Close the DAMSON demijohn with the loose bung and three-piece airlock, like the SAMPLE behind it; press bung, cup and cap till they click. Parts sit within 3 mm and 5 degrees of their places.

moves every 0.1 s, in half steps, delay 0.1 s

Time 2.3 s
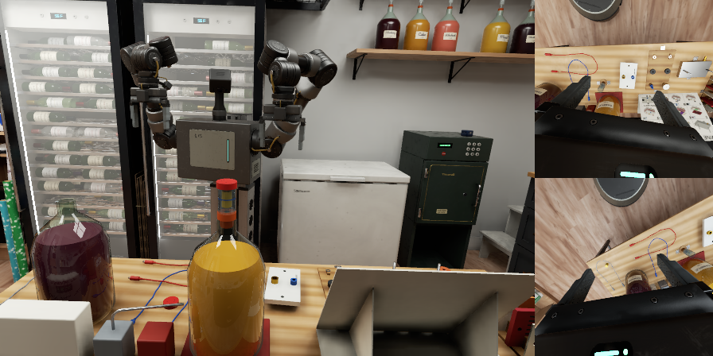C515 R402529520500600500596500473110e373466578 L513538491500600500596500473110e546473544

hold
R500496500 L500496500
R500488500e500488500 L500488500e500488500
R500476500e498474500 L500476502e500476500
R500464502e496462499 L500464502e502462498
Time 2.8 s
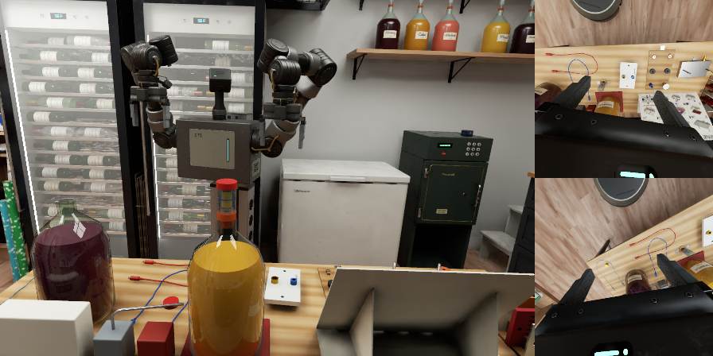C515 R403527520500600500596500473110e373465578 L513536491500600500596500473110e546472545

R500454502e502456500 L500454502e498456500
R500444502e509452504 L500444500e493450503
R500448500e509454504 L500446500e493452503
R500454500e504456501 L500454500e498456502
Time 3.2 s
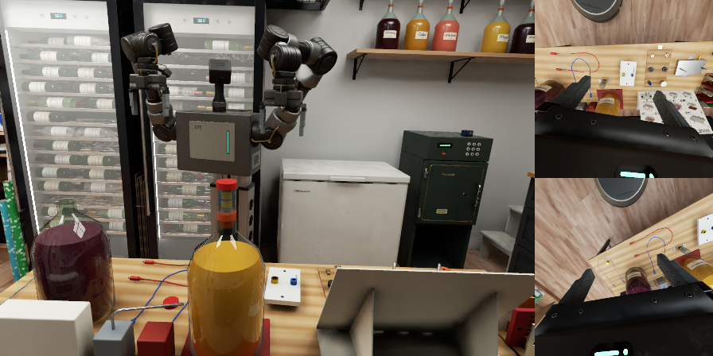C515 R402517520500600500596500473110e374456579 L513526491500600500596500473110e546463545

R500458500e500458500 L500458500e500458500
R500460500e498458500 L500460500e502460500
R498458500e498458500 L500458500e500458500
R498456500e500458500 L500456500e500456500
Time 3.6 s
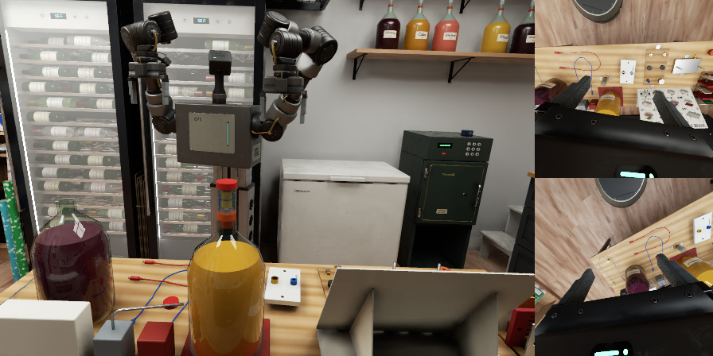C515 R403508520500600500596500473110e374447579 L513517491500600500596500473110e545454545

R500456500e500456500 L500456500e498456500
R502456500e500456500 L500456500e500456500
R500458500e498456500 L500458500e502456498
R500456500e498456500 L500456500e500456500
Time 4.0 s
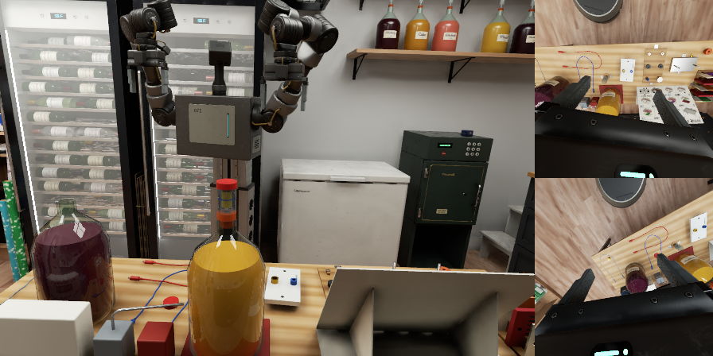C515 R403498520500600500596500473110e374438579 L513508491500600500596500473110e545445545

R500456500e498456500 L500456500e500456500
R500456500e498456500 L498456500e500456500
R500456502e498456500 L500456502e500456498
R500460502e496458499 L500460502e502458498
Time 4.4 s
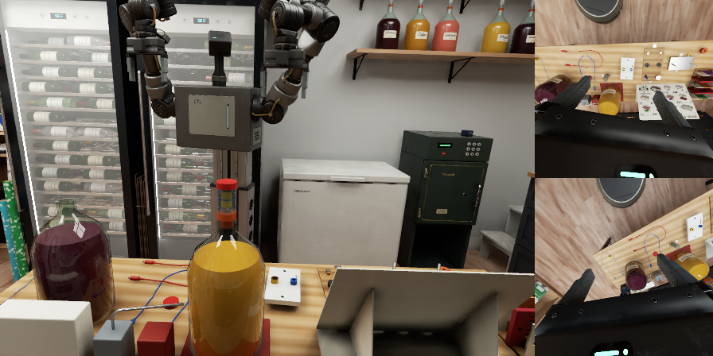C515 R403489520500600500596500473110e374429579 L513499491500600500596500473110e545436545

R500468500e489462496 L500468500e507464495
R500480500e491474496 L500480500e507476495
hold
hold
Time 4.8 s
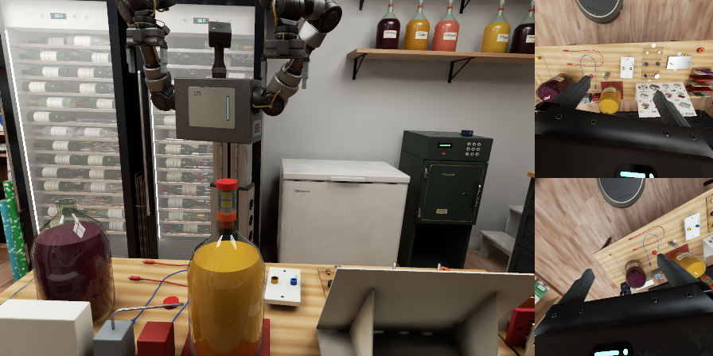C515 R403484520500600500596500473110e373421578 L513493491500600500596500473110e547428544

hold
hold
hold
B500500505
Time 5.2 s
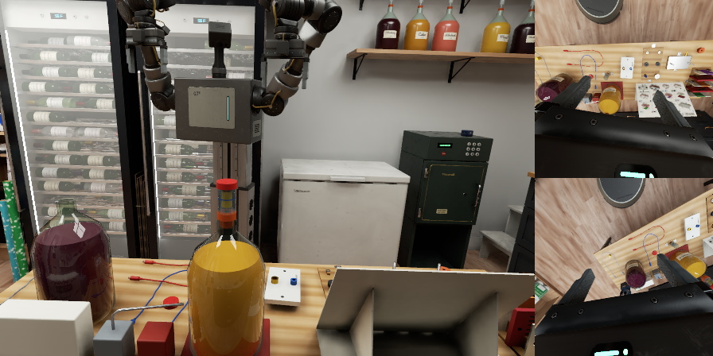C515 R403484520500600500596500473110e373421578 L513493491500600500596500473110e547429544

B500500517
B500500533
R504498499 B500500547
L508500502 B500500559
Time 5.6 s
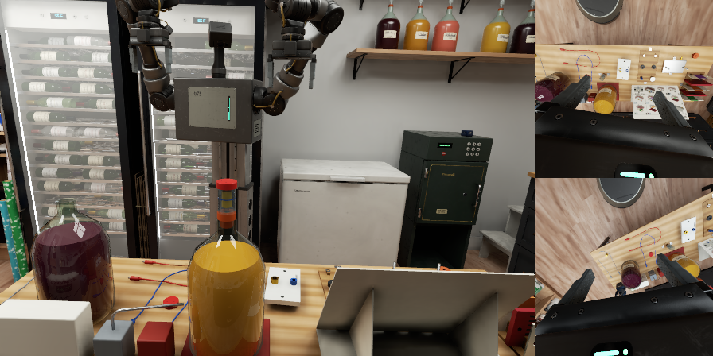C515 R408484517500600500598500479110e375421575 L520493495500600500598500479110e550428549

B500500568
R504500501 L505500504 B500500573
B500500574
L499498502 B500500571
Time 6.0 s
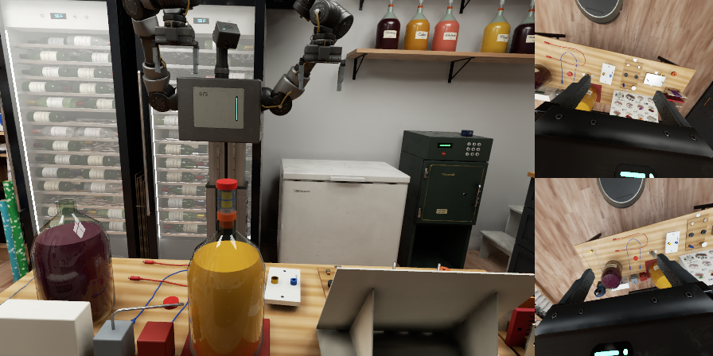C515 R432484511500600500600500499110e386421561 L546493512500600500600500499110e563429569

B500500566
B500500558
B500500547
L497498498 B500500533
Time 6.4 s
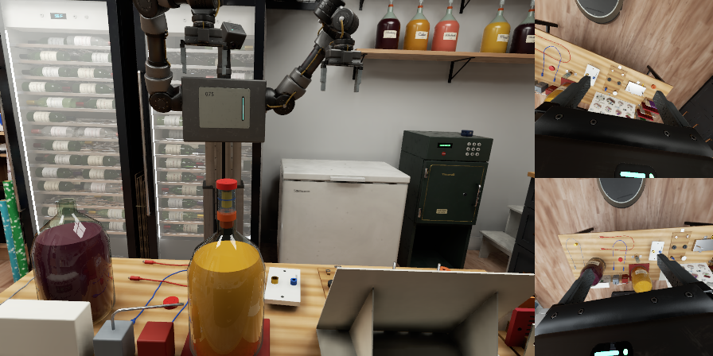C515 R453484509500600500598500518110e399421550 L565493532500600500598500518110e571429592

R496498499 B500500518
R493500499 B504500505
L493500497 B513500498
B526500497
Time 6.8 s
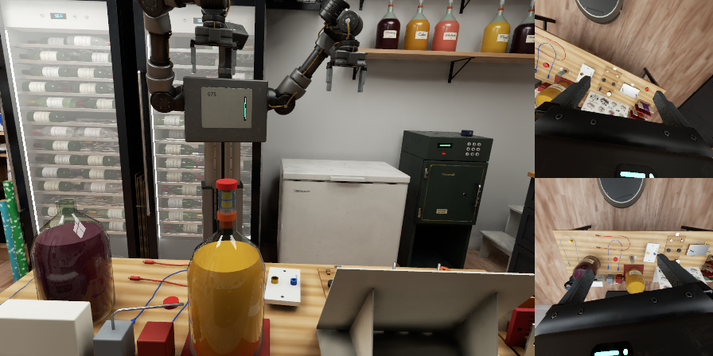C515 R458483509500600500598500522110e404421546 L569493537500600499598500522110e573428599

B538500498
B549500498
B557500497
B563500497
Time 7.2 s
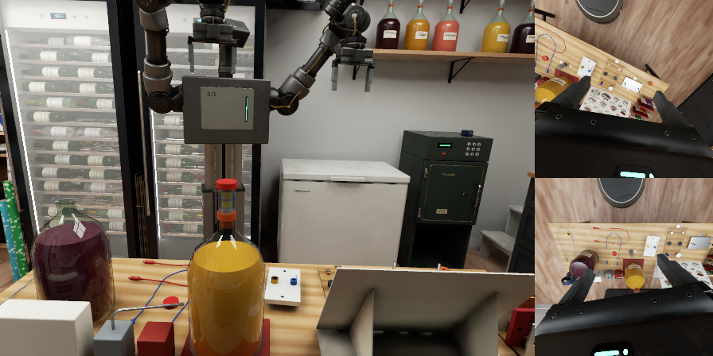C515 R461484492500600500598500521110e407421532 L572493518500600499598500522110e576428584

B566500497
R496498502 B565500497
B560500497
B555500497
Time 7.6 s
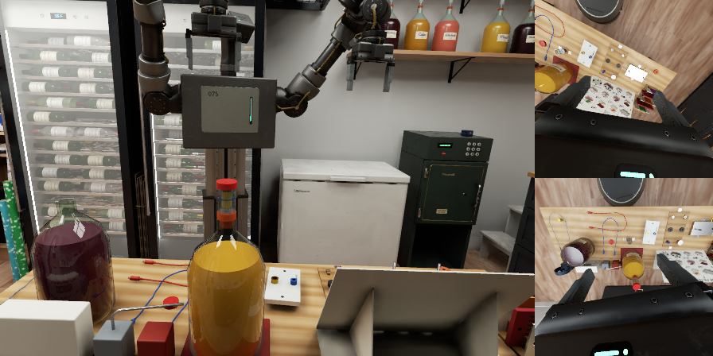C515 R466484464500600500598500521110e412421506 L577493490500600500598500521110e581428557

B545500497
B534500498
B522500499
hold
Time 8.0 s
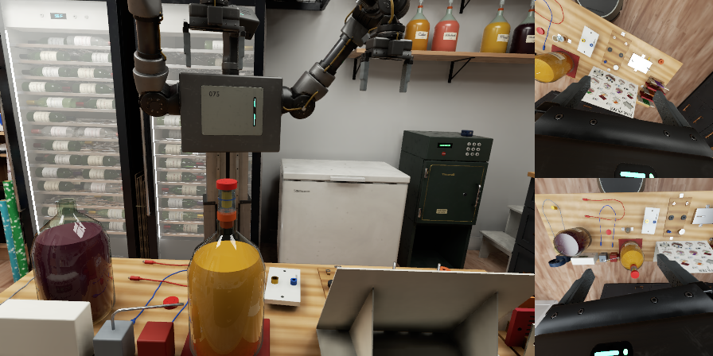C515 R469484446500600501598500520110e415421487 L580494471500600500598500520110e585428536

hold
hold
hold
hold
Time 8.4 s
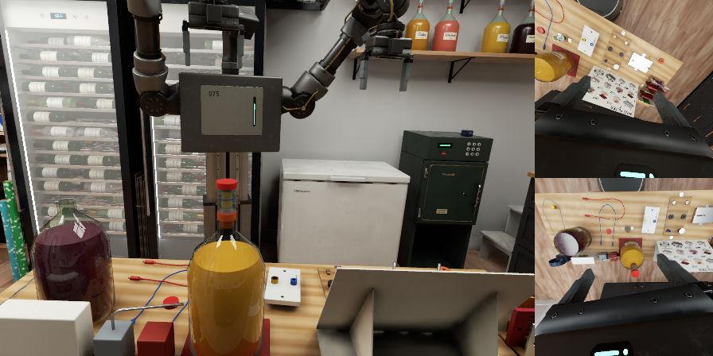C515 R469483447500600500598500520110e416421485 L580493472500600500598500520110e586428534

hold
hold
hold
hold
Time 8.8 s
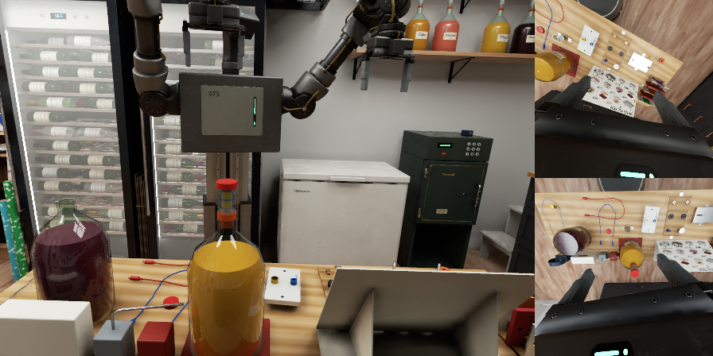C515 R469484446500600500598500520110e416421485 L580493471500600500598500520110e586428534

hold
L506504499
L518516496500504500500
L534530496499508502500
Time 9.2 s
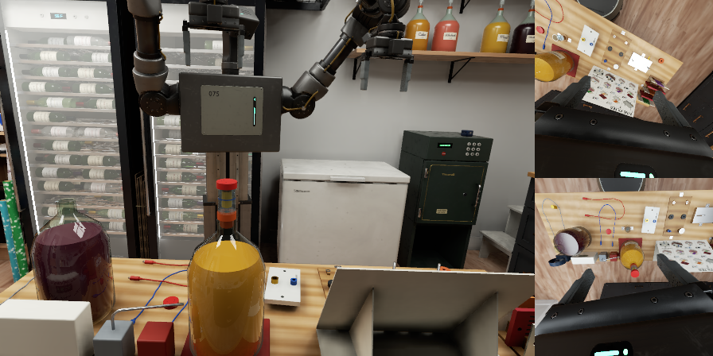C515 R469484447500600500598500520110e416421485 L581494472500600500598500520110e586429534

L550546498496510502500e546536505
L564562502496512502500e559548505
L579580505496516502500e568560510
L587596509496520502500e572570515
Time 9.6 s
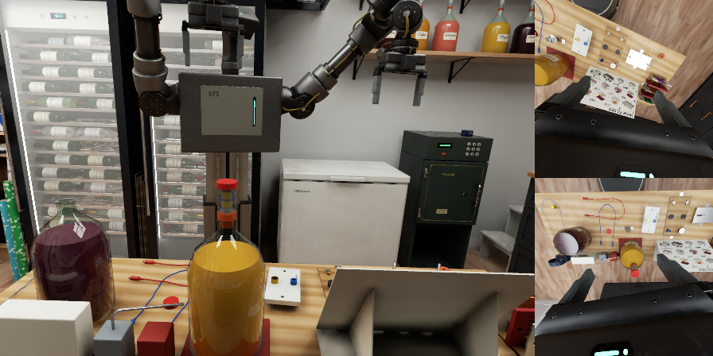C515 R469484447500600500598500520110e416421485 L592504471498600498599502512110e594435535

L590614514494520501500e577584521
L589630523496520499500e578596527
L586646536496522499500e576608536
L580656547496522499500e571616545
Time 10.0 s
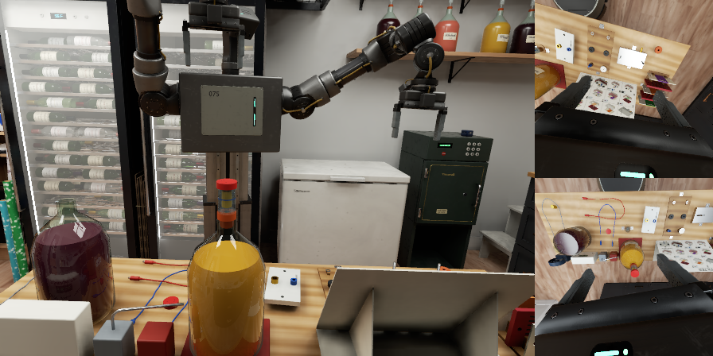C515 R469484446500600500598500520110e416421485 L611529475497600495600503497110e610452539

L572664561497522498500e563622553
L559666571497522498500e551622562
L543666581500520497500e540626566
L528662588501518496500
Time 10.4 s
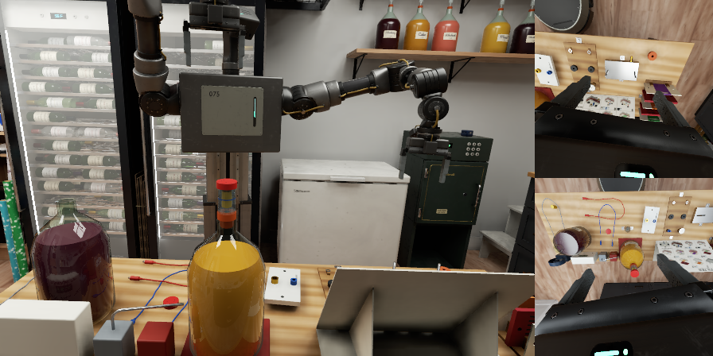C515 R469484447500600500598500520110e416421485 L625564488496600494598502481110e623477550

L515654595501518496500
L504638594502516497500
L493624591504514495500
L485606585504512495500e491584564
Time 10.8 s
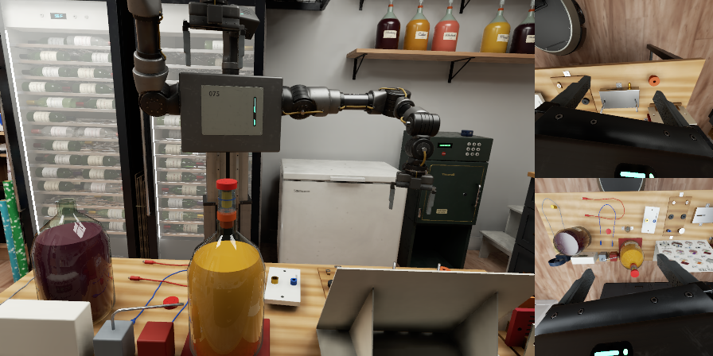C515 R469484447500600500598500520110e416421485 L627595508498600496595501469110e626501565

L483588575504510498500e487570556
L484568563504508498500
L484552551504508498500
L486534535
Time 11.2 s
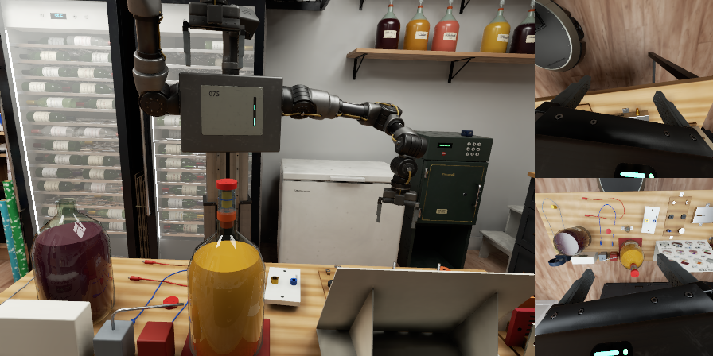C515 R469484447500600500598500520110e416421485 L623613523499600499592500462110e624516577

L492518517
hold
hold
L500498500
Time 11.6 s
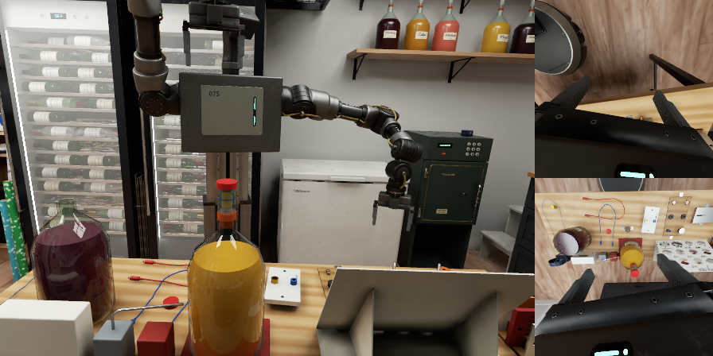C515 R469484447500600500598500520110e416421485 L622616526500600500592500460110e622519580

hold
hold
L501500498
L506498489
L516494477e510478467
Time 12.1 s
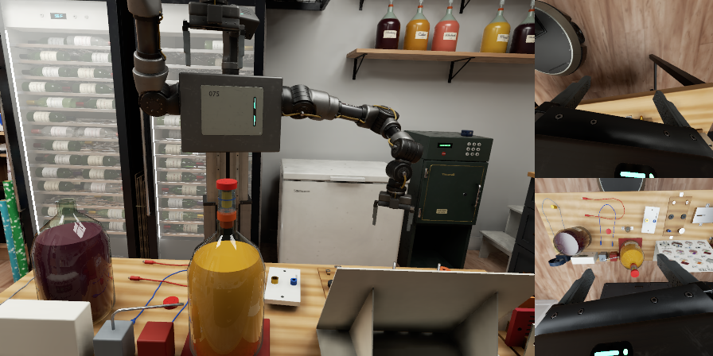C515 R469484447500600500598500520110e416421485 L622616526500600500592500461110e622519580

L524492468501502498493e511480460
L527492465e506498469
L527492465500500500500
L527492465
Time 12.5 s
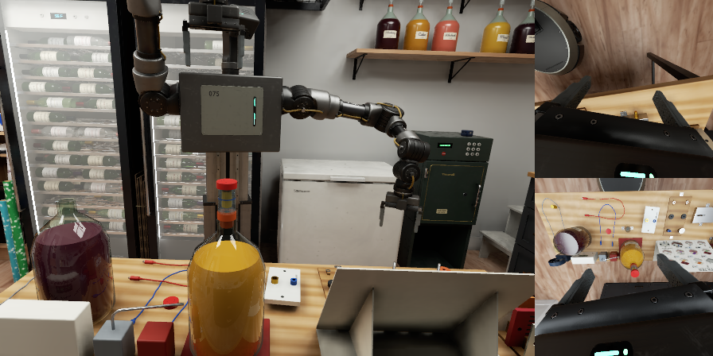C515 R469484446500600500598500520110e416421485 L627615519500600500592500460103e624516573

L529492462500500500484
L538490451
L545490439
L548492431500500500483e496528426
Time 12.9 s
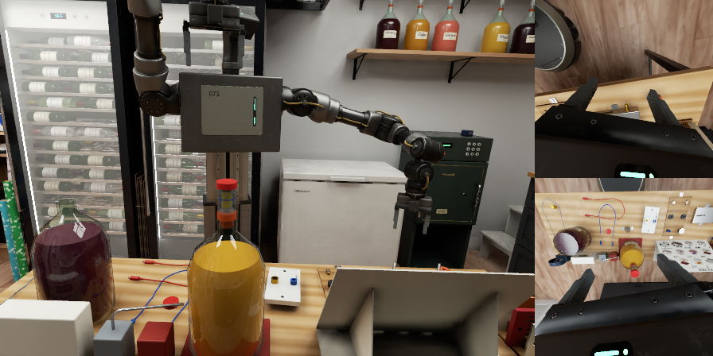C515 R469484447500600500598500520110e416421485 L635613511500600500592500460087e623526568

L549496429e499508416
L555500429500500497491e497498412
L552516429e490504404
L553532432e484506397
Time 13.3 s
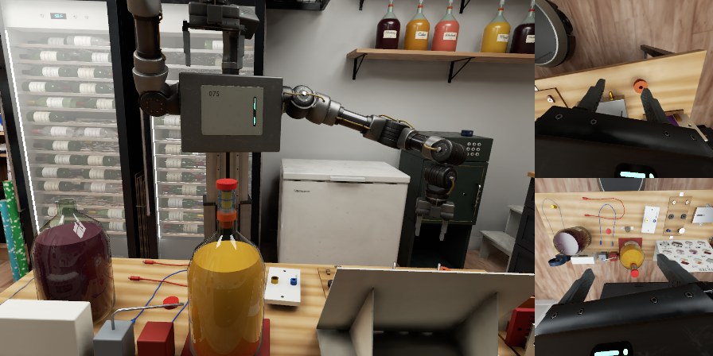C515 R469484447500600500598500520110e416421485 L646613496499600500591501460064e623530551

L543550445e477516399
L532560459
L518560476
L507550490
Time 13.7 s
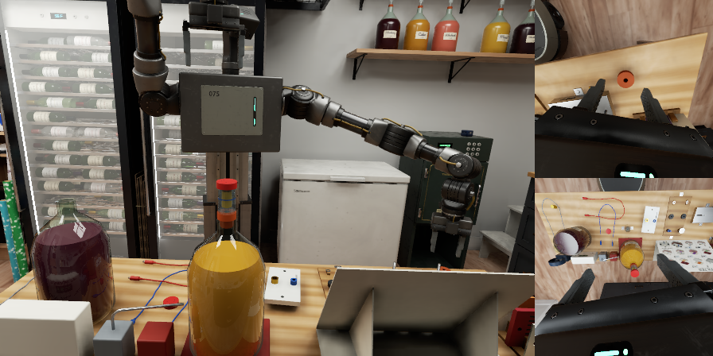C515 R469484446500600500598500520110e416421485 L654623486499600501591501460064e618533530

L503532500
L502516501
hold
hold
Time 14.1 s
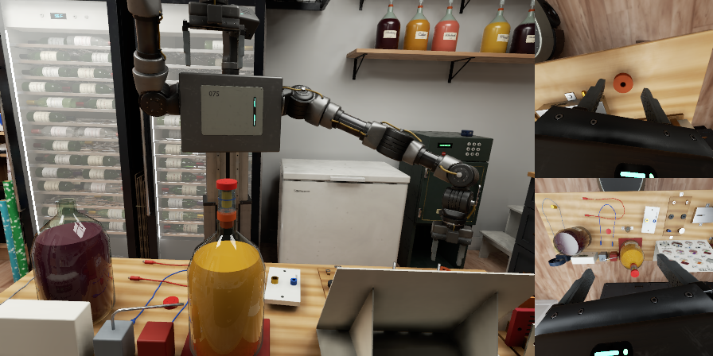C515 R469484447500600500598500520110e416421485 L654629486500600500592500460064e615536524

hold
hold
hold
L498510499500500500495
L497522498500500500490
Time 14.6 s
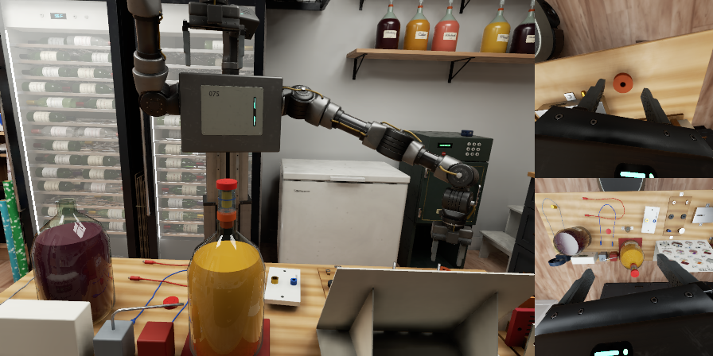C515 R469484447500600500598500520110e416421485 L654629485500600500592500460064e615537524

L495534496500502500500
L495540496
L496532495
L500518497
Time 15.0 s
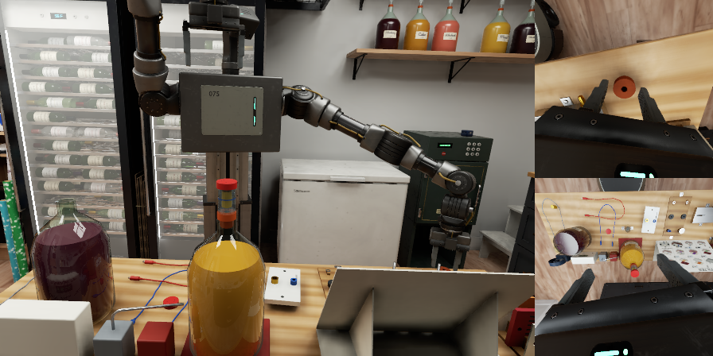C515 R469484447500600500598500520110e416421485 L654636485500600500591500459054e611540518

L501506498500502500500
hold
hold
L500500500502500501460
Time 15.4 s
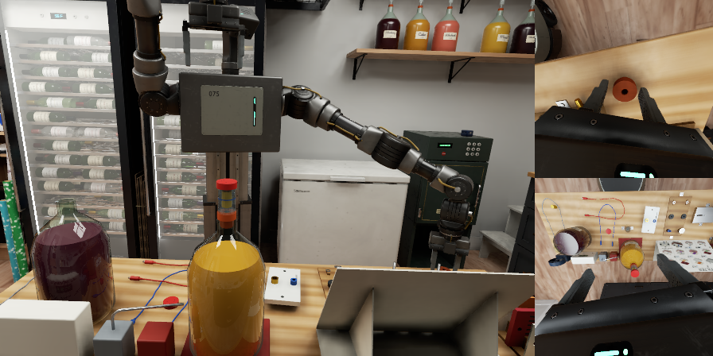C515 R469484447500600500598500520110e416421485 L653638485500600500591500458054e607541512

Re500500500 L500500500502500501460e498500496
L500500500500500500460
L499498502500500500460
L499502502500498500490
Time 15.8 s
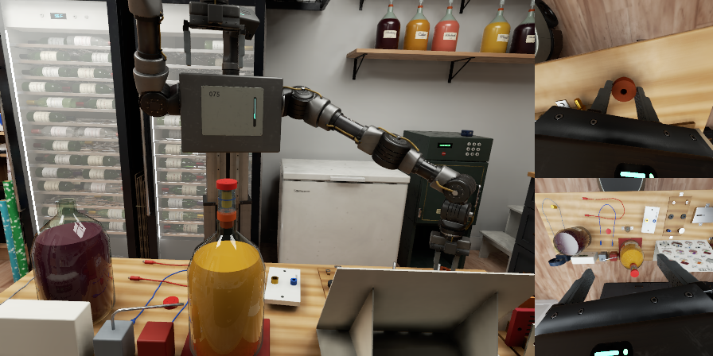C515 R469483447500600500598500520110e416421485 L654638484500600500591500458038e607540512

L499502502500500500490
L499502502500500500490
L499502502500500500490
L499502502500500500490
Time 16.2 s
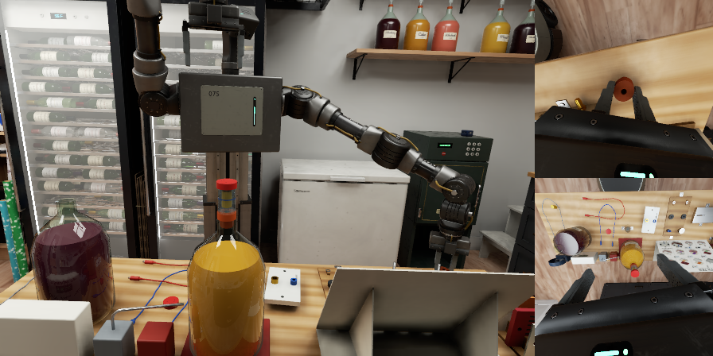C515 R469484447500600500598500520110e416421485 L654638484500600500591500458032e607540512

hold
hold
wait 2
L499500502
L499494502
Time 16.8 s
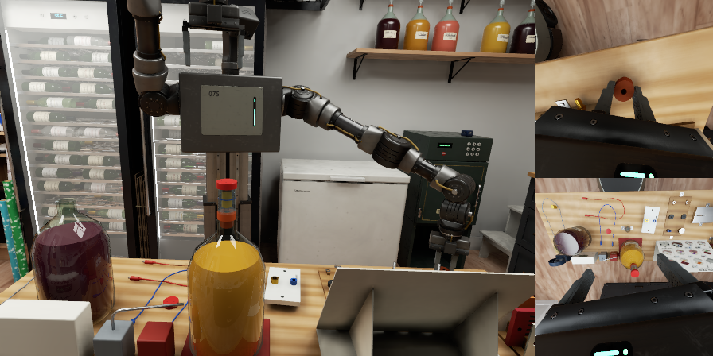C515 R469484447500600500598500520110e416421485 L654638484500600500591500458032e608540513

L500480500
L500460500
L496438499
L491420495500502500500
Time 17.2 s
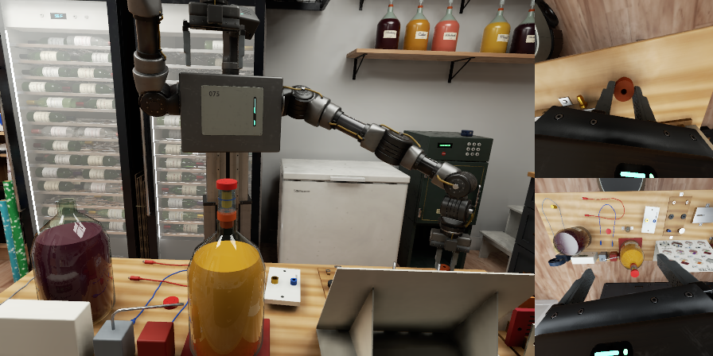C515 R469484446500600500598500520110e416421485 L653634484500600500591500459032e612538520

L481406488499504502500e535448542
L472398481499506502500e530442533
L460402477502506501500e521442519
L452404471502508501500e515442504
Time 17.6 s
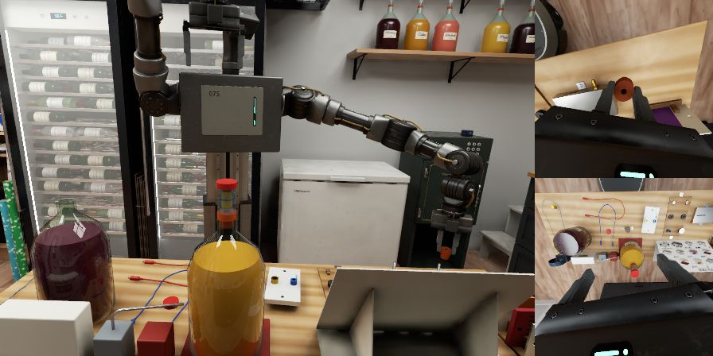C515 R469484447500600500598500520110e416421485 L650616482500600499590499456032e620527531

L444412464502508501500e509444492
L438418460500508503500e505440481
L430422456502506501500e500434474
L429426455502506501500e494432468
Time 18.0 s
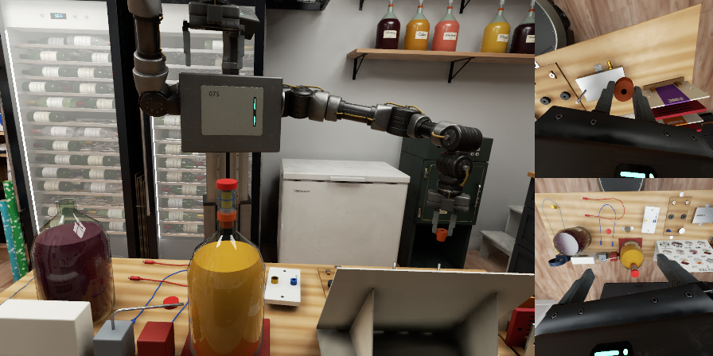C515 R469484447500600500598500520110e416421485 L639597475500600500587500451032e622515530

L425428453500508500500e492434464
L425430453500508500500e485436461
L423432453502508501500e480438454
L424434451502508501500e473436449
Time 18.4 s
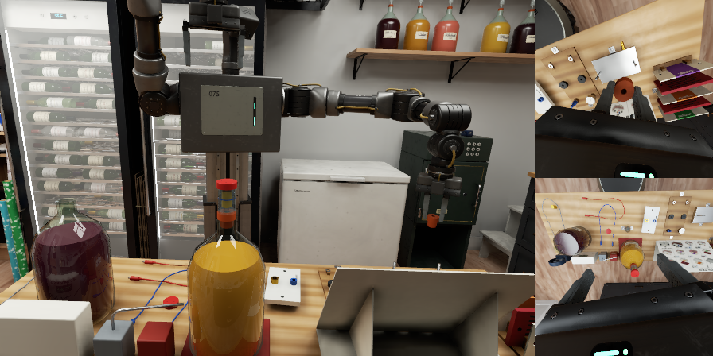C515 R469484447500600500598500520110e416421485 L625582465501600500585499447032e621502524

L424434451500508500490e471436452
L424434451500506500490e465432453
L424432451500506503490e456424449
L424432451500508503500e449420451
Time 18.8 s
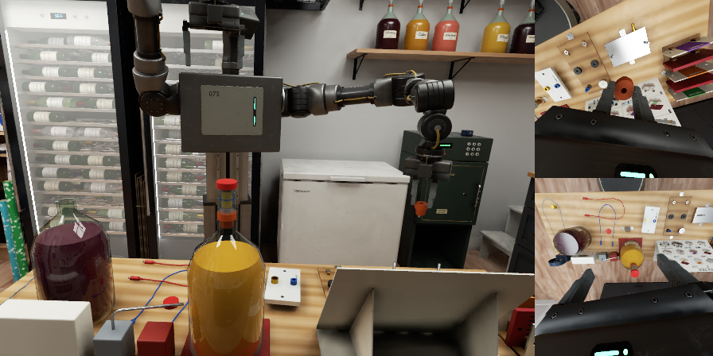C515 R469484447500600500598500520110e416421485 L609568455501600500582500443030e615488513

L424432451500508500500e443418453
L426436455500508500500e439424455
L430438456500506500500e441438459
L438446462500504500500e448458465
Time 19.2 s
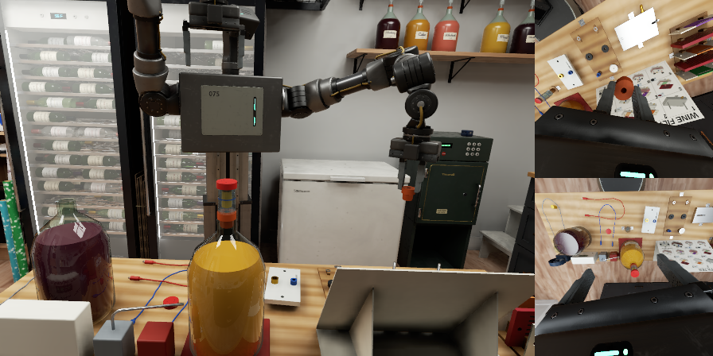C515 R469484447500600500598500520110e416421485 L593554445500600500579500438030e603471503

L450456469e455464473
L467470480e465468483
L481482488e479480491
L492492494e491492495
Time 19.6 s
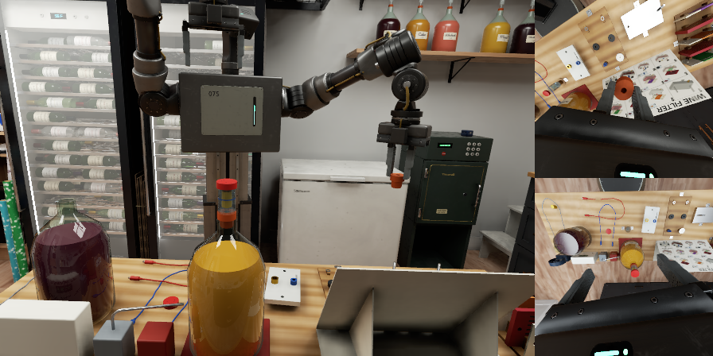C515 R469484446500600500598500520110e416421485 L583545438500600500578500437030e594463497

hold
hold
L500500500500502500500
hold
